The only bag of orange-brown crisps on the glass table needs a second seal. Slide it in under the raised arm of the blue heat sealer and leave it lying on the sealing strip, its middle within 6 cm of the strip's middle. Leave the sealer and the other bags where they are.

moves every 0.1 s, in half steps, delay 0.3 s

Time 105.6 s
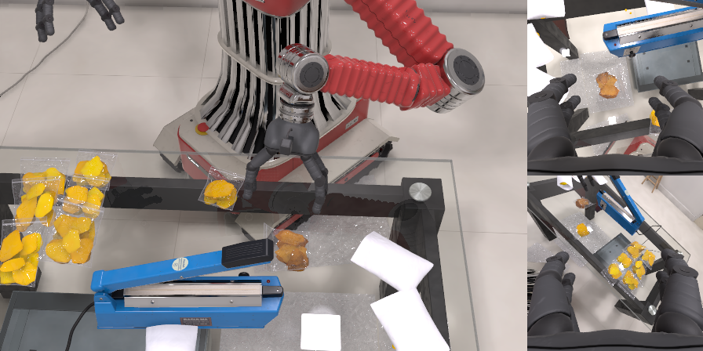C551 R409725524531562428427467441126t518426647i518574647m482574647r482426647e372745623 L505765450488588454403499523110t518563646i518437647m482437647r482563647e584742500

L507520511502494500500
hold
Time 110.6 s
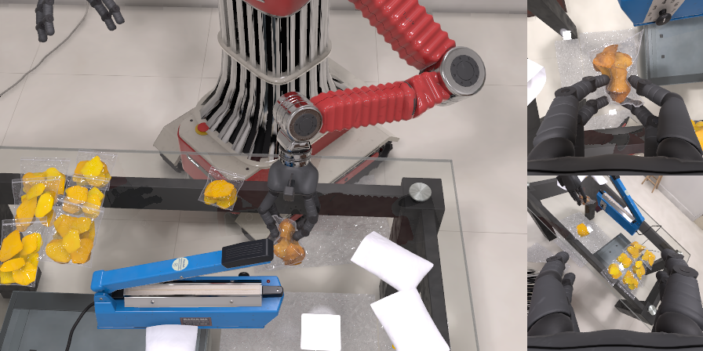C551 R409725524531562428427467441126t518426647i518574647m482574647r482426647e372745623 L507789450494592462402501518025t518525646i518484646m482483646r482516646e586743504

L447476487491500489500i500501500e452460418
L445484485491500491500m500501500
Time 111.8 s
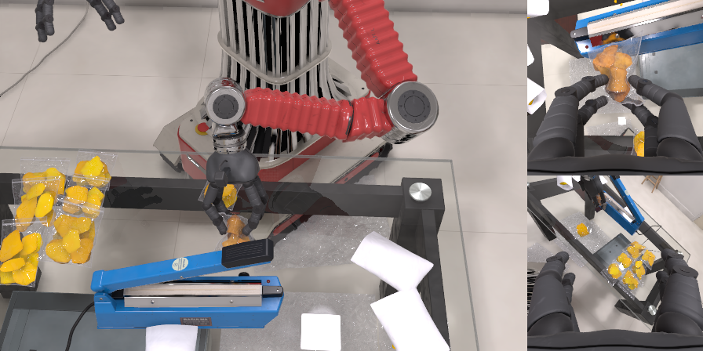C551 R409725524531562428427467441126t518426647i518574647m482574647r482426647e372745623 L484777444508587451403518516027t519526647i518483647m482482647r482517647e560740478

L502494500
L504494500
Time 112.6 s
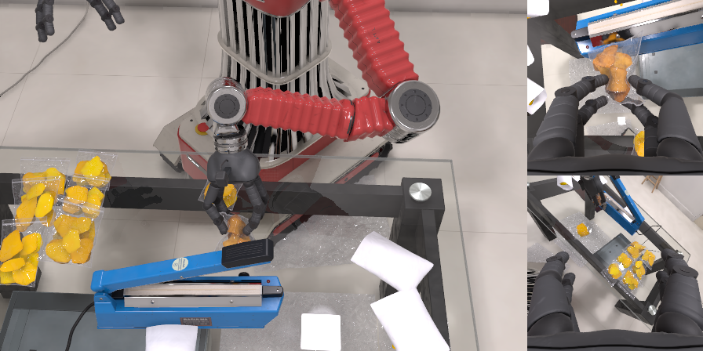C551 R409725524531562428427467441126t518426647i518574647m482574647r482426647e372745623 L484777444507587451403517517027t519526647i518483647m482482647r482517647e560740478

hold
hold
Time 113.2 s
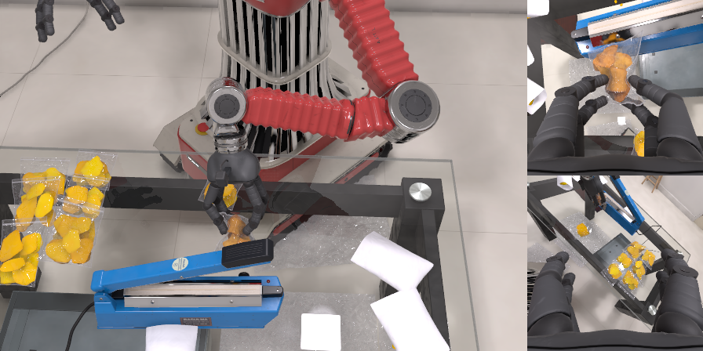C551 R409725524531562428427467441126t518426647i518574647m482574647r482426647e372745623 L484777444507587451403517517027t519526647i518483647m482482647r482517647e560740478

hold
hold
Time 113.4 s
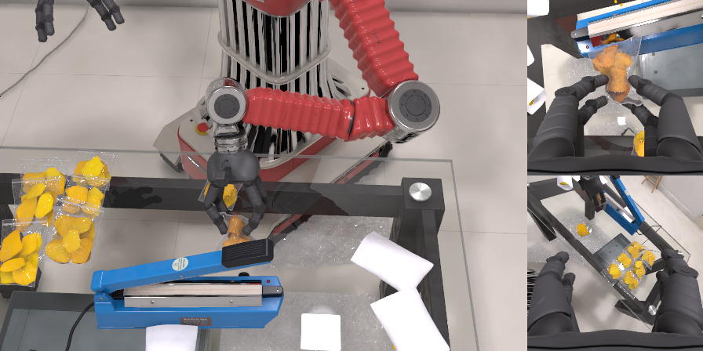C551 R409725524531562428427467441126t518426647i518574647m482574647r482426647e372745623 L484777444507587451403517517027t519526647i518483647m482482647r482517647e560740478

hold
hold
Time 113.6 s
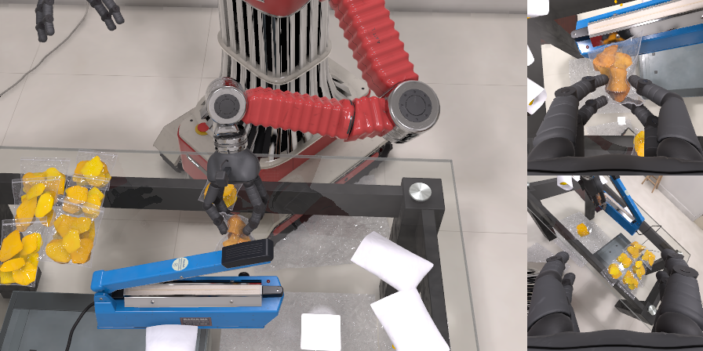C551 R409725524531562428427467441126t518426647i518574647m482574647r482426647e372745623 L484777444507587451403517517027t519526647i518483647m482482647r482517647e560740478

hold
hold
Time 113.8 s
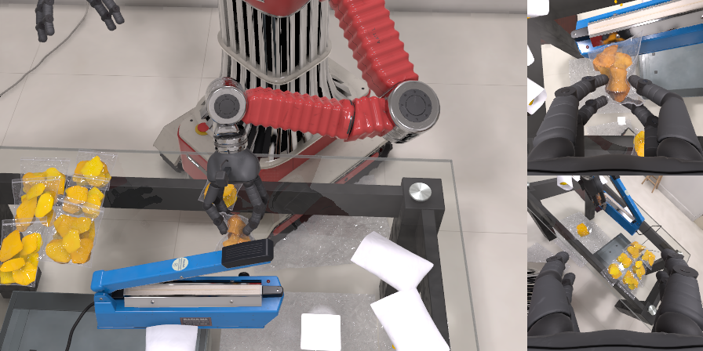C551 R409725524531562428427467441126t518426647i518574647m482574647r482426647e372745623 L484777444507587451403517517027t519526647i518483647m482482647r482517647e560740478

hold
hold
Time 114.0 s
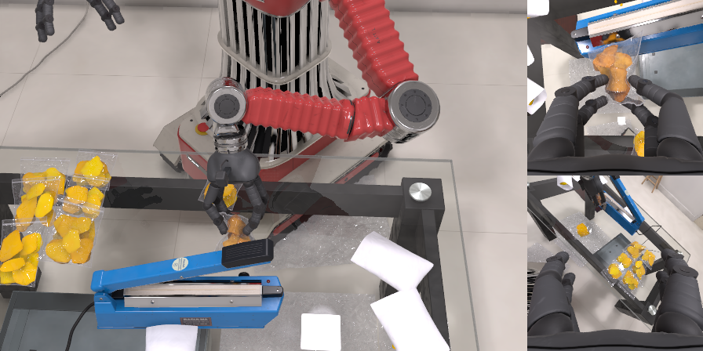C551 R409725524531562428427467441126t518426647i518574647m482574647r482426647e372745623 L484777444507587451403517517027t519526647i518483647m482482647r482517647e560740478

hold
hold
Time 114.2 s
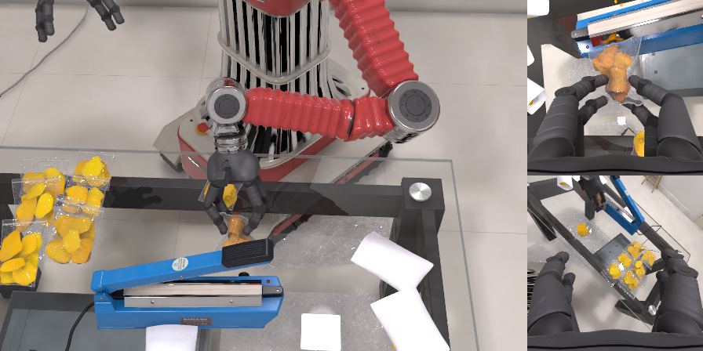C551 R409725524531562428427467441126t518426647i518574647m482574647r482426647e372745623 L484777444507587451403517517027t519526647i518483647m482482647r482517647e560740478

hold
hold
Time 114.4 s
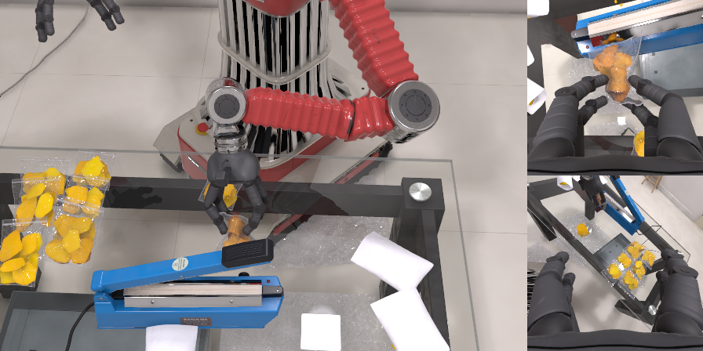C551 R409725524531562428427467441126t518426647i518574647m482574647r482426647e372745623 L484777444507587451403517517027t519526647i518483647m482482647r482517647e560740478

hold
hold
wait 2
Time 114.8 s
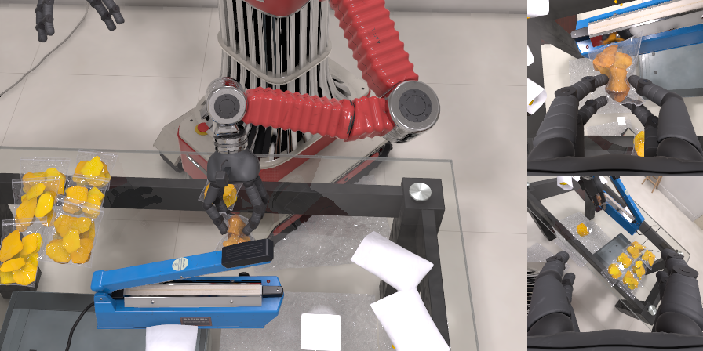C551 R409725524531562428427467441126t518426647i518574647m482574647r482426647e372745623 L484777444507587451403517517027t519526647i518483647m482482647r482517647e560740478

hold
hold
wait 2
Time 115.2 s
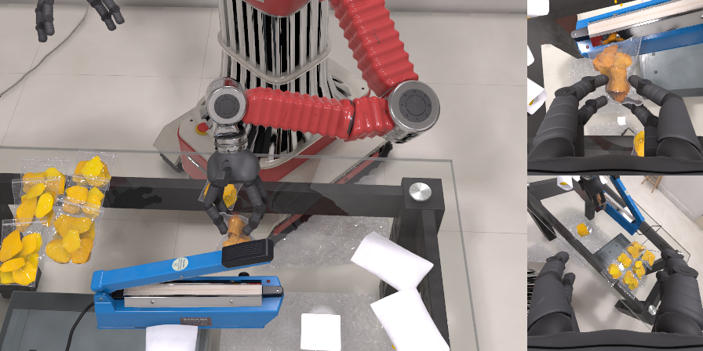C551 R409725524531562428427467441126t518426647i518574647m482574647r482426647e372745623 L484777444507587451403517516027t519526647i518483647m482482647r482517647e560740478

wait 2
L497496490e499488492
L495496475e498474484
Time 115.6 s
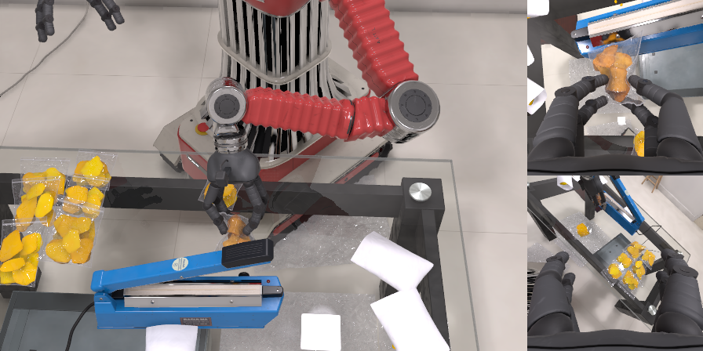C551 R409725524531562428427467441126t518426647i518574647m482574647r482426647e372745623 L484777444507587451403517516027t519526647i518483647m482482647r482517647e560740478

L493498459e497468477
L492498451e493472479
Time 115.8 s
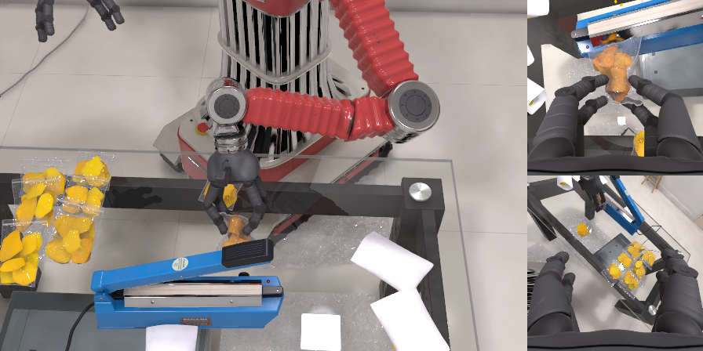C551 R409725524531562428427467441126t518426647i518574647m482574647r482426647e372745623 L484777444507587451403517517027t519526647i518483647m482482647r482517647e560740478

L486498446e486486484
L484496448
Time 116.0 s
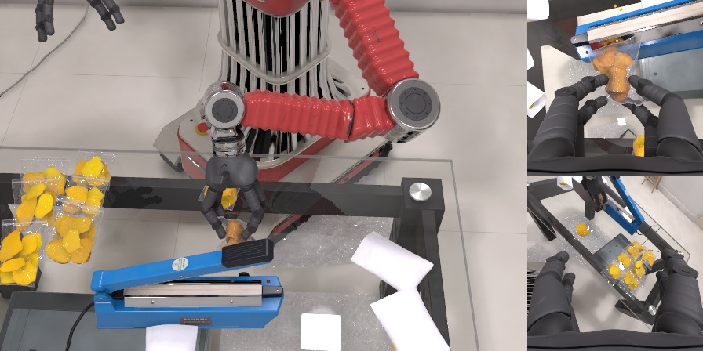C551 R409725524531562428427467441126t518426647i518574647m482574647r482426647e373745623 L483777440507587451403518516027t519526647i518483647m482482647r482517647e560737477

L485500458498502504500
L484500466497502508500
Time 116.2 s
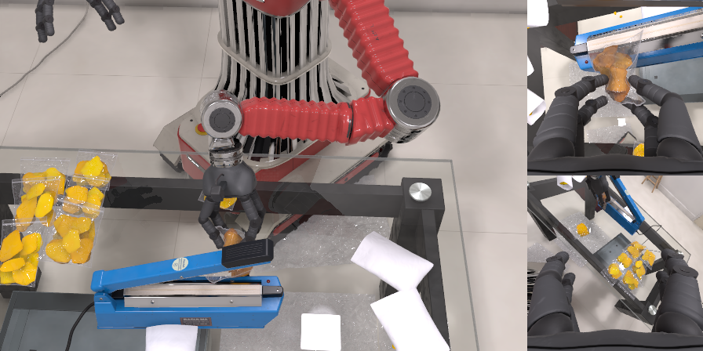C551 R409725524531562428427467441126t518426647i518574647m482574647r482426647e372745623 L482777435508587451403518516027t519526647i518483647m482482647r482517647e559735474

L484500470497502510500
L481498472495500509500
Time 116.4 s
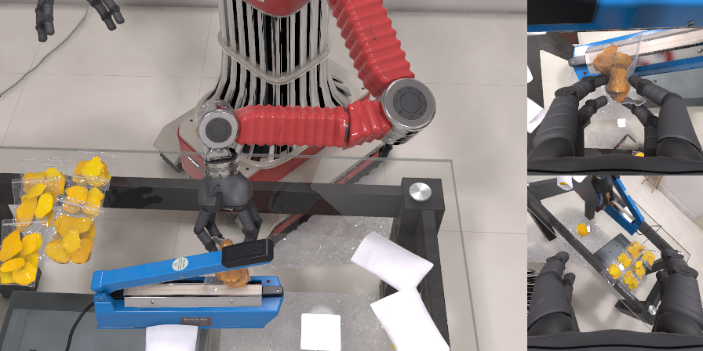C551 R409725524531562428427467441126t518426647i518574647m482574647r482426647e372745623 L480777429507587451403517516027t519526647i518483647m482482647r482517647e557734473

L481500474495500509500
L483502476497502510500
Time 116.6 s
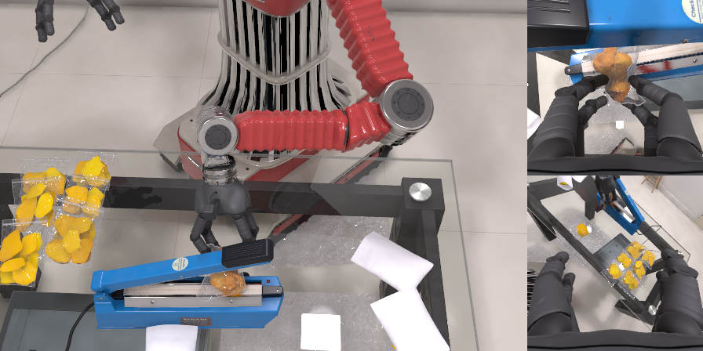C551 R409725524531562428427467441126t518426647i518574647m482574647r482426647e373745623 L478777426504587451403515517027t519526647i518483647m482482647r482517647e556734473

L490504485499502510500
L497504494499500510500
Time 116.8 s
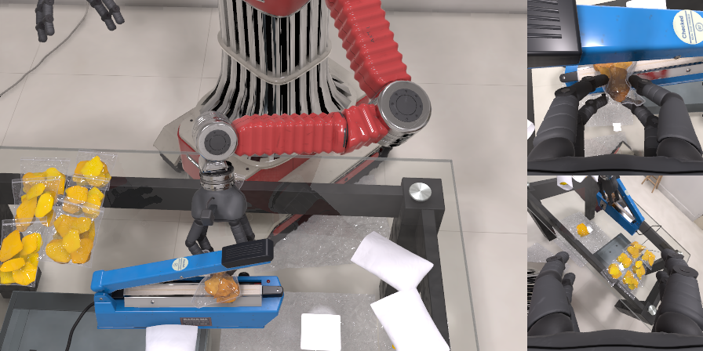C551 R409725524531562428427467441126t518426647i518574647m482574647r482426647e373745623 L476778423502586449402512517027t519526647i518483647m482482647r482517647e555735473

L500502500
hold
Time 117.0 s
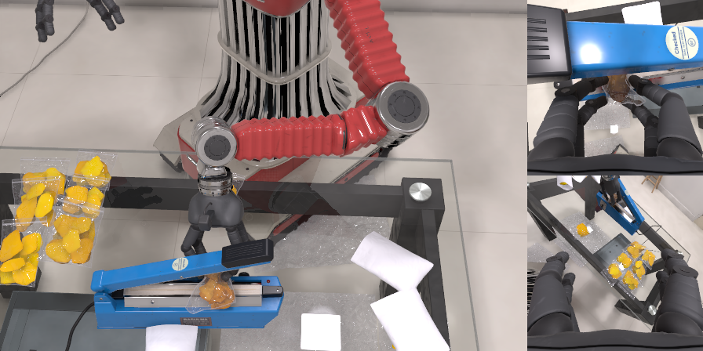C551 R409725524531562428427467441126t518426647i518574647m482574647r482426647e372745623 L474778420498586449402509517027t519526647i518483647m482482647r482517647e554736473

hold
hold
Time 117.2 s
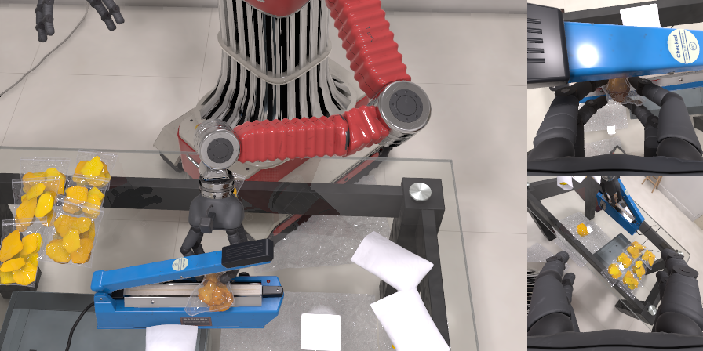C551 R409725524531562428427467441126t518426647i518574647m482574647r482426647e372745623 L474779420496585448402505517027t519526647i518483647m482482647r482517647e555736473

hold
L502498500
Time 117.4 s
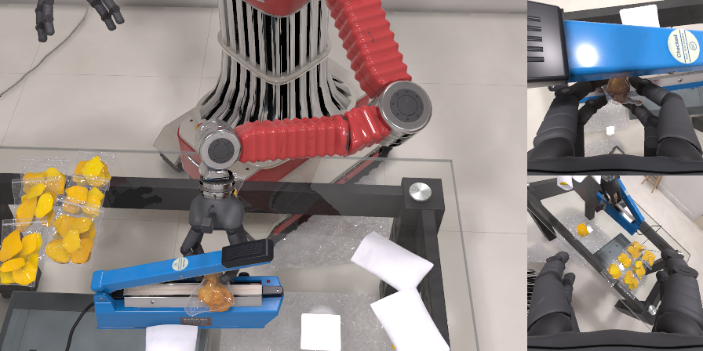C551 R409725524531562428427467441126t518426647i518574647m482574647r482426647e372745623 L474779420496585448402505517027t519526647i518483647m482482647r482517647e555736473

Lm500497500r500503500
Lm500494502r500506502
Lm500494502
Lm500494501r500506501
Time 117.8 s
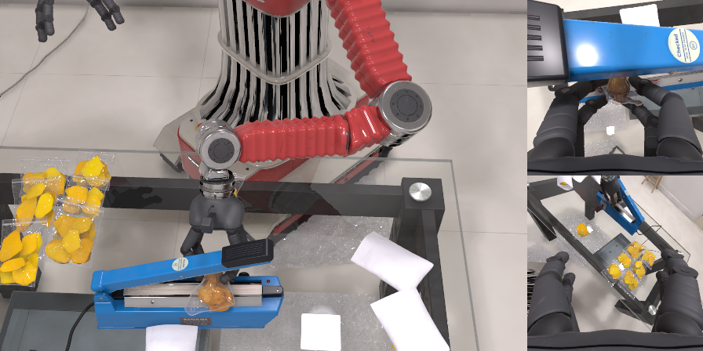C551 R409725524531562428427467441126t518426647i518574647m482574647r482426647e373745623 L474779420496585448402505517027t519526647i518483647m482482647r482517647e555736473

Lm500494501r500506501
Lm500494501r500506501
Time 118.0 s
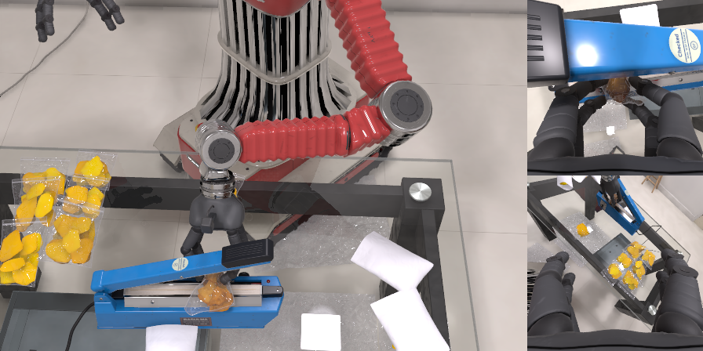C551 R409725524531562428427467441126t518426647i518574647m482574647r482426647e373745623 L474779420496585448402505517027t519526647i518483647m482478647r482519647e555736473

Lm500494501r500506501
Lm500494501r500506501
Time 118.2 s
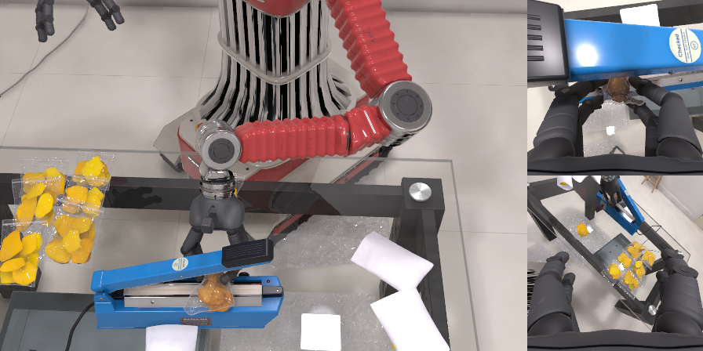C551 R409725524531562428427467441126t518426647i518574647m482574647r482426647e372745623 L474779420496585448402505517027t519526647i518483647m482475649r482523648e555736473

Lm500494501r500506501
Lm500494501r500506501
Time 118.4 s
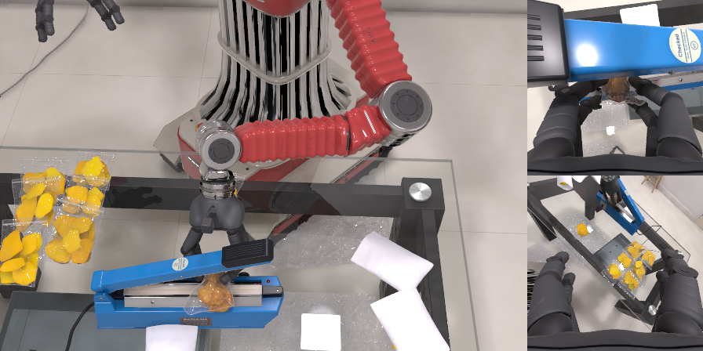C551 R409725524531562428427467441126t518426647i518574647m482574647r482426647e372745623 L474779420496585448402505517027t519526647i518483647m482471649r482526649e555736473

Lm500494501r500506501
Lm500494500r500506500
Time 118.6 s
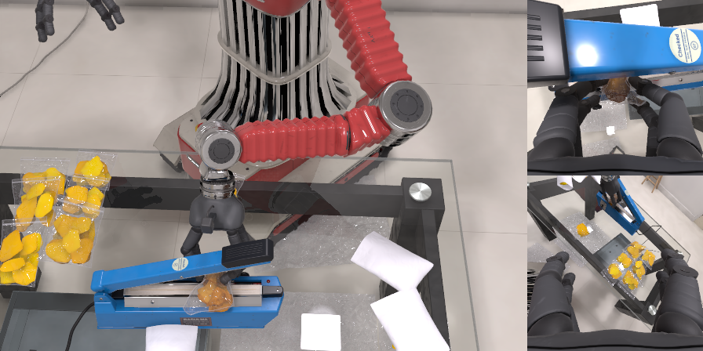C551 R409725524531562428427467441126t518426647i518574647m482574647r482426647e372745623 L474779420496585448402505517027t519526647i518483647m482468650r482530649e555736473

Lm500495500r500506501
Lm500496500r500506500
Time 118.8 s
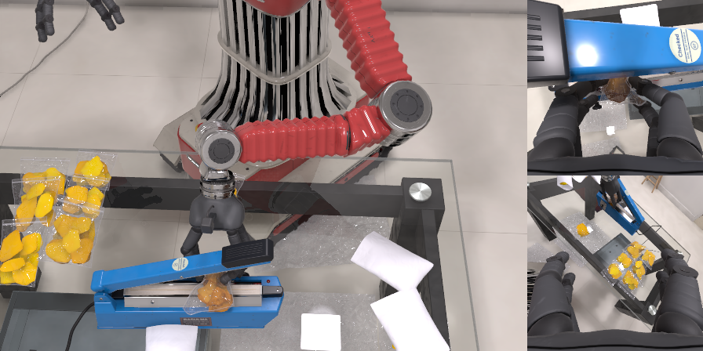C551 R409725524531562428427467441126t518426647i518574647m482574647r482426647e372745623 L474779420496585448402505517027t519526647i518483647m482464651r482533650e555736473

Lt500508500i500482500m500508496r500494496
Lt500513500i500475499m500506496r500496496
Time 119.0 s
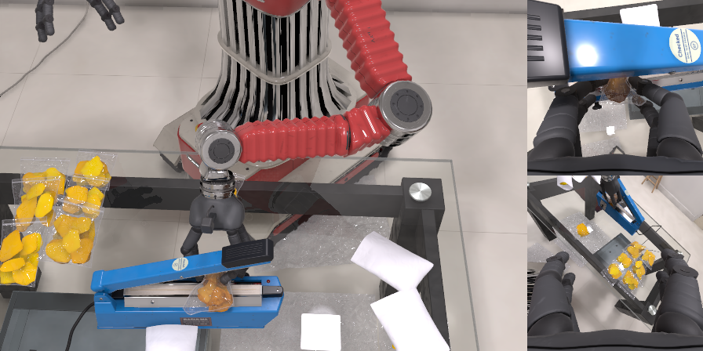C551 R409725524531562428427467441126t518426647i518574647m482574647r482426647e372745623 L474779420496585448402505517027t519526647i518483647m482461651r482537651e555736473

Lt500518499i500471497m500501496r500501496
Lt500513500i500484499m500492499r500508499
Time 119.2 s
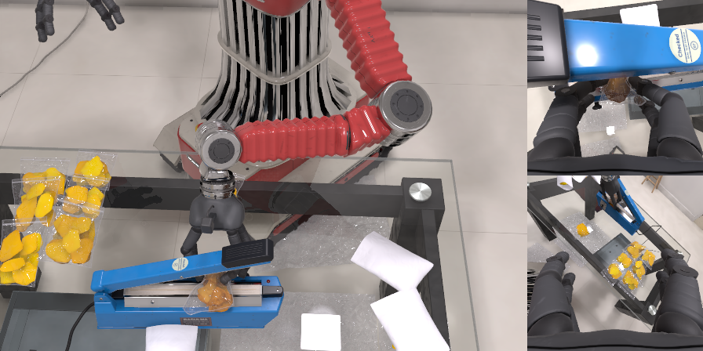C551 R409725524531562428427467441126t518426647i518574647m482574647r482426647e372745623 L474779420496585448402505517027t519526647i518483647m482458651r482540651e555736473

Lt500509500i500491500m500489499r500511499
Lt500507500i500494501m500488500r500511500
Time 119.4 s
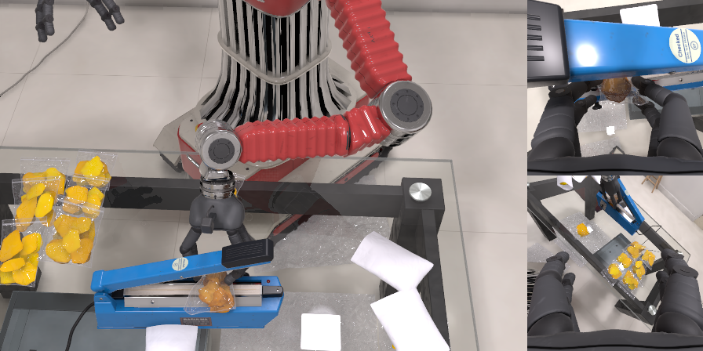C551 R409725524531562428427467441126t518426647i518574647m482574647r482426647e372745623 L474779420496585448402505517046t519533647i518470647m482465648r482535648e555736473

Lt500509500i500492501m500488500r500512500
Lt500510500i500490500m500488500r500512500
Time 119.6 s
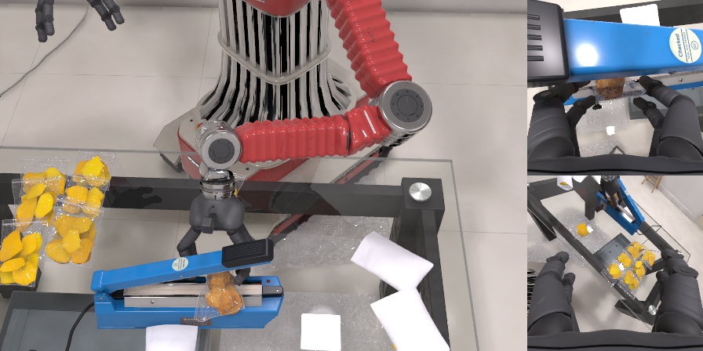C551 R409725524531562428427467441126t518426647i518574647m482574647r482426647e372745623 L474779420496585448402505517072t519543646i518455645m482461647r482539647e555736473

Lt500511500i500489500m500489500r500512500
Lt500511500i500489500m500489500r500511500
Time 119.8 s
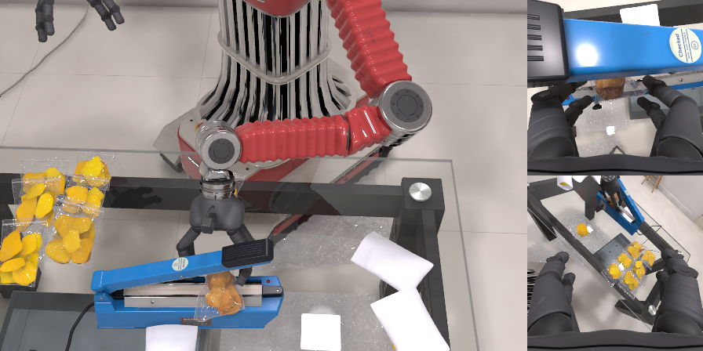C551 R409725524531562428427467441126t518426647i518574647m482574647r482426647e372745623 L474779420496585448402505517079t519547646i518452646m482454647r482546647e555736473

Lt500511500i500489500m500489500r500511500
Lt500509500i500490500m500490500r500510500
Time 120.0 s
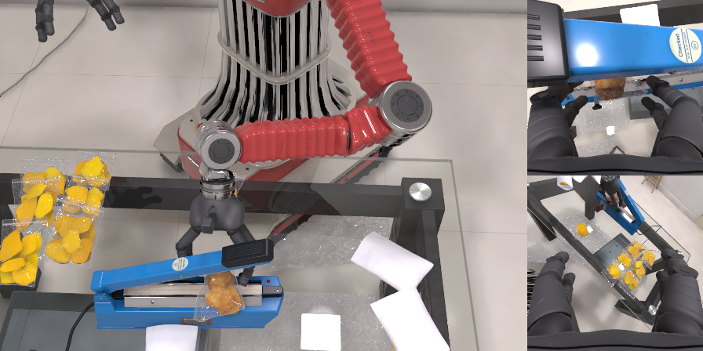C551 R409725524531562428427467441126t518426647i518574647m482574647r482426647e372745623 L474779420496585448402505517091t519553646i518447647m482447647r482553647e555736473

Lt500506500i500494500
hold
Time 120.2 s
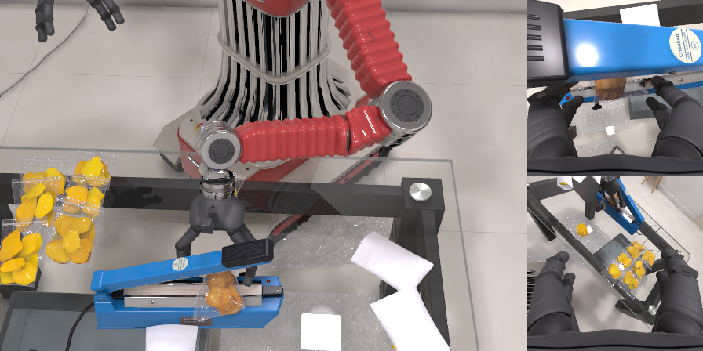C551 R409725524531562428427467441126t518426647i518574647m482574647r482426647e372745623 L474779420496585448402505517105t519561647i518440647m482440647r482560647e555736473

hold
hold
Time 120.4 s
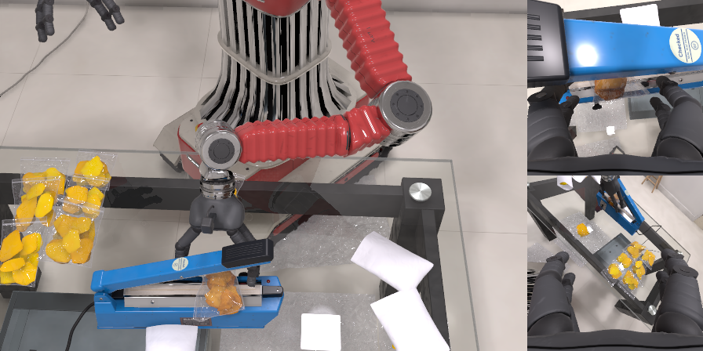C551 R409725524531562428427467441126t518426647i518574647m482574647r482426647e372745623 L474779420496585448402505517119t519567647i518433647m482433647r482567647e555736473

hold
hold
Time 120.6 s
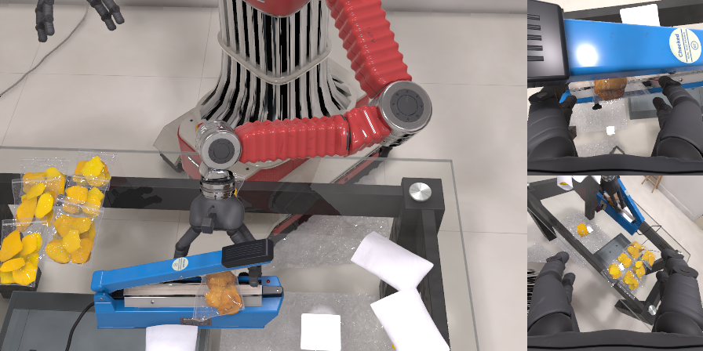C551 R409725524531562428427467441126t518426647i518574647m482574647r482426647e372745623 L474779420496585448402505517124t519570647i518430647m482430647r482570647e555736473

hold
hold
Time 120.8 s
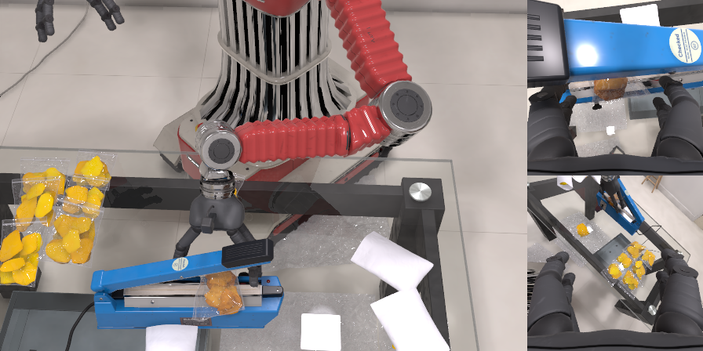C551 R409725524531562428427467441126t518426647i518574647m482574647r482426647e372745623 L474779420496585448402505517124t519570647i518430647m482430647r482570647e555736473

hold
hold
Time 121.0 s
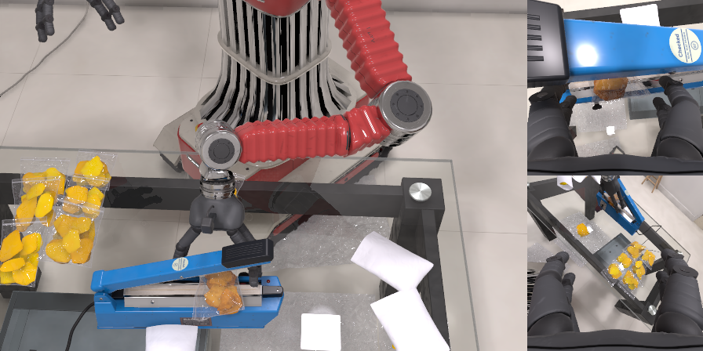C551 R409725524531562428427467441126t518426647i518574647m482574647r482426647e372745623 L474779420496585448402505517124t519570647i518430647m482430647r482570647e555736473

L503496512
L505494523
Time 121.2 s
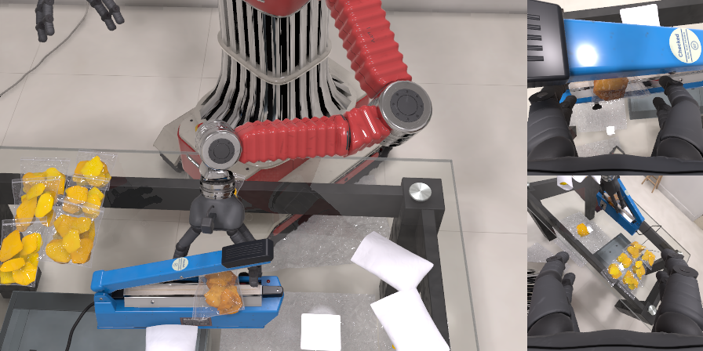C551 R409725524531562428427467441126t518426647i518574647m482574647r482426647e372745623 L474779420496585448402505517124t519570647i518430647m482430647r482570647e555736473

L506494531
L508492537
